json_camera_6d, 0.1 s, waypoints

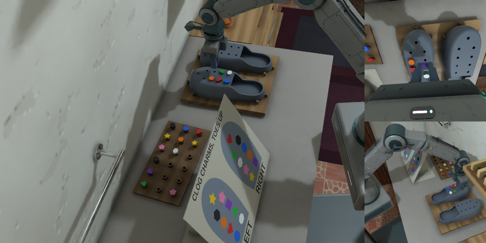R 115 -210 1635, 8 63 77, 29 -75 59, 17. Base. Camera 1272, -8 -63 -77
{"arm": {"position": [0.115, -0.210, 1.635], "rotation": [-0.953, -0.176, 0.246, 0.291, -0.754, 0.589], "gripper": 0.017}, "base": [0.000, 0.000, 0.000]}

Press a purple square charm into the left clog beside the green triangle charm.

{"arm": {"position": [0.115, -0.204, 1.642], "rotation": [-0.953, -0.176, 0.246, 0.291, -0.754, 0.588], "gripper": 0.015}, "base": [0.000, 0.000, -0.001]}
